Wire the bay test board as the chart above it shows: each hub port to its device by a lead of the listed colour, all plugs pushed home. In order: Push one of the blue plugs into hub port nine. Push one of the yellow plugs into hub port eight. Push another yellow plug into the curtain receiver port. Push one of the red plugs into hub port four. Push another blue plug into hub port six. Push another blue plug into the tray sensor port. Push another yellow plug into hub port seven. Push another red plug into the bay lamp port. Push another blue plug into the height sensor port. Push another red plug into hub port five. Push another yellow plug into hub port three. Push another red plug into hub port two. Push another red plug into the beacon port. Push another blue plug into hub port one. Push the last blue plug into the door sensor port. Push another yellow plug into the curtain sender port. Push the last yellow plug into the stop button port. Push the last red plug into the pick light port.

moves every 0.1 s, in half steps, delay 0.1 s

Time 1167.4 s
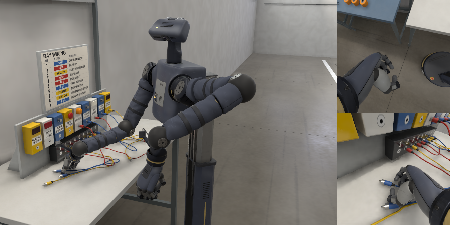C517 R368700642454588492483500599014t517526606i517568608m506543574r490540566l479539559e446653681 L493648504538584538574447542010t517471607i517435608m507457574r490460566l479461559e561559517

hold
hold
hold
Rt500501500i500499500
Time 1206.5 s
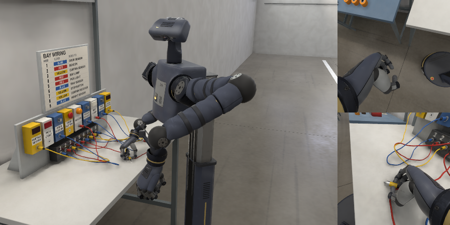C517 R450701682521588458411500454002t519533606i519557608m507544565r490541558l479541552e521624752 L493648504538584538574447542010t517471607i517435608m507457574r490460566l479461559e561559517

R501496494500502500500i504480486r500501499l500501499
R500492487500504500500i504480486m500500499
R503484474501508498500t501520488i504479486m500500499r499501499
R501476464500512496500
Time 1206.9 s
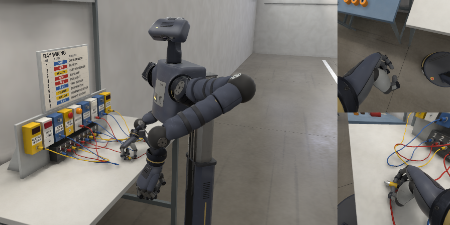C517 R450700680521588458410500456002t519534606i519557608m507545564r490542557l478541552e523625750 L493648505538584538574447542010t517471607i517435608m507457574r490460566l479461559e561559517

R494472456500522491500
R486472451501530485500
R478470449500534479500e524552406
R469468451498538474500t502521487r500501499l500500499e495550429
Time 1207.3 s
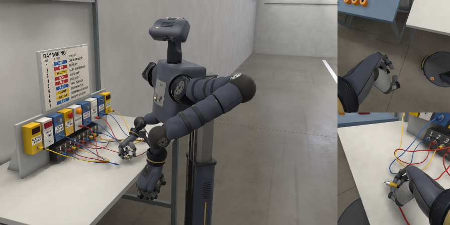C517 R448693668521586454403511477002t519533607i519556609m507545563r489542557l478542551e533635729 L493648504538584538574447542010t517471607i517435608m507457574r490460566l479461559e561559518

R460464460497536469500e461556458
R450460470496530466500e424562488
R436452483494524460500e379564516
R429448493494520456500e356562513
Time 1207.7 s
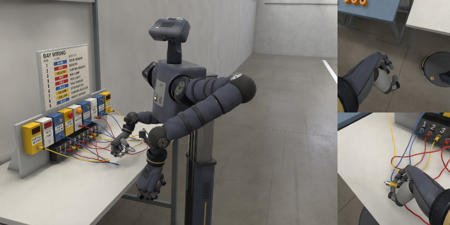C517 R440686661528580446405531497002t519534607i519556609m507545563r490543556l478542551e524645724 L493648504538584538574447542010t517471607i517435608m507457574r490460566l479461559e561559518

R425448500493520458500
R428452502493522462500
R438462505493530471500
R448474508493538483500
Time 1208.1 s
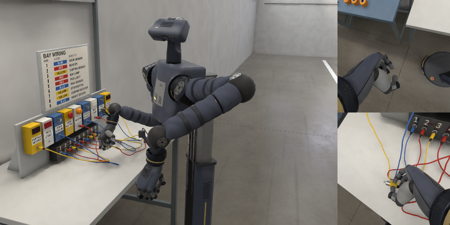C517 R423674661538565435421560513002t519534607i519556609m507545563r490543556l478542551e493658721 L493648504538584538574447542010t517471607i517435608m507457574r490460566l479461559e561559518

R453484511494544490500e483510477
R457490513496546495500e491502495
R457490513496548498500e498504492
R457488515497550496500e493504492
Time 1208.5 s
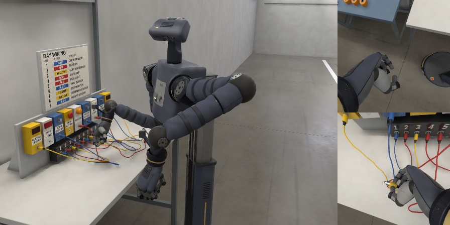C517 R412671663517561422432564536002t519534607i519556609m507545563r490543556l478542551e490659717 L493648505538584538574447542010t517471607i517435608m507457574r490460566l479461559e561559518

R459480516497550496500e487502495
R460472519498550499500e483504489
R461468522498550499500e476502494
R461468522496550498500e468504492
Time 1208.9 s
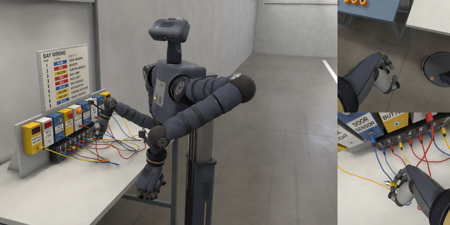C517 R402665667487559420452566557002t519534607i519556609m507545563r490543556l478542551e486660716 L493648504538584538574447542010t517471607i517435608m507457574r490460566l479461559e561559518

R462470525497548496500e468504487
R463474526496548495500e466500495
R466480529496550495500e471502491
R468488533497550496500e476506478
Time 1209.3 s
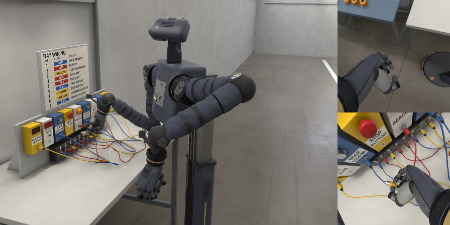C517 R393659673461558428477569568002t519534607i519556609m507545563r490543556l478542551e479660714 L493648504538584538574447542010t517471607i517435608m507457574r490460566l479461559e561559517

R472494535497550496500e476502489
R474502536496550495500e479500497
R474510540496548495500e485502485
R474518540496544495500e491504475
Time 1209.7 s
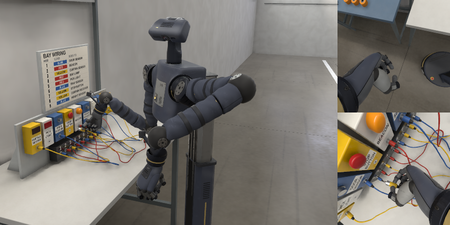C517 R386659681441557443502571570002t519534607i519556609m507545563r490543556l478542551e476660712 L493648504538584538574447542010t517471607i517435608m507457574r490460566l479461559e561559518

R472522535496534495500e490502481
R468522530497524496500e482498499
R467520523498514499500e479496509
R468516517
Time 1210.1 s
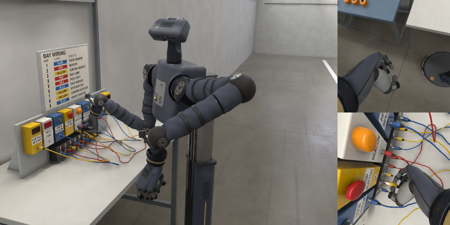C517 R379664689431558457521573565002t519534607i519556609m507545563r490543556l478542551e472661710 L493648504538584538574447542010t517471607i517435608m507457574r490460566l479461559e561559518

R474510511
R483506507
hold
hold
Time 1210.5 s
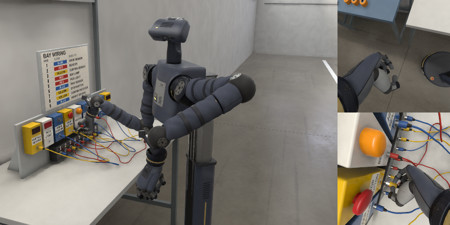C517 R374666690430558457521573565002t519534607i519556609m507545563r490543556l478542551e470660710 L493648504538584538574447542010t517471607i517435608m507457574r490460566l479461559e561559518

R500500500
hold
hold
R497500501500498500500
R495500502500494500500
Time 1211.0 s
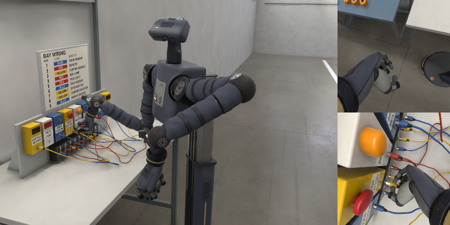C517 R374666690431558457520573565002t519534607i519556609m507545563r490543556l478542551e469660710 L493648504538584538574447542010t517471607i517435608m507457574r490460566l479461559e561559518

R492500502500494500500
R489498503500494500500
R487498502
R488498505
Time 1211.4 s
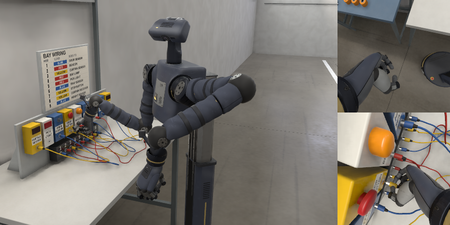C517 R372666691432558454517573566002t519534607i519556609m507545563r490543556l478542551e468660711 L493648504538584538574447542010t517471607i517435608m507457574r490460566l479461559e561559518

R488498505
R488496505
R488494505
R485494506500500500500
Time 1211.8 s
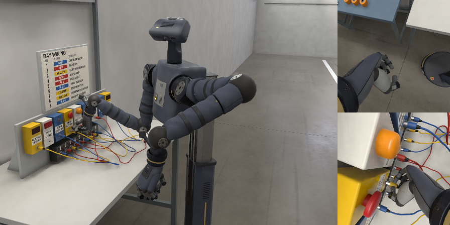C517 R371665691433558454518573566002t518534606i518557609m507545563r490543556l478542551e466659711 L494648504538584538574447542010t517471607i517435608m507457574r490460566l479461559e561559518

R480496507
R480496507
R481498506
R481498506
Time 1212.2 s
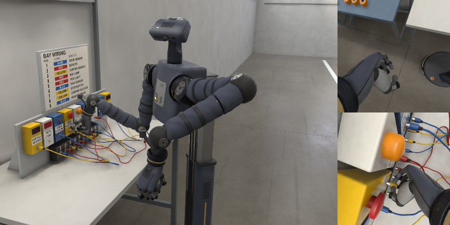C517 R370665692433558454518573566002t517534606i518557609m507545563r490543556l478542551e464659711 L494648504538584538574447542010t517471607i517435608m507457574r490460566l479461559e561559518

hold
hold
hold
R485498506t502511494i503488493 L509500505500498500500
R488498505t501500500i500499500 L530500507500494500500
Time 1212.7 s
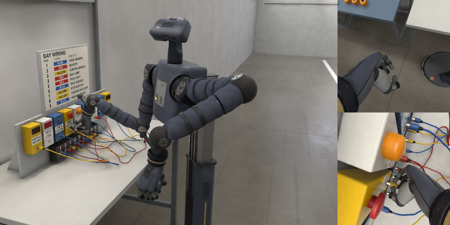C517 R369665692433558454518573566002t517534606i519557609m507545563r490543556l478542551e464659711 L494648504538584538574448542010t517471607i517435608m507457574r490460566l479461559e562558518

R494498503t500498500i499500499 L559500509497488501500
R502500501t500496501i496501499 L585502515497484501500
R508502498t500495501i499502499 L609502518499480502500
R511500497t500494500i498508499m500499503r500499502l500499501 L620502518499478502500
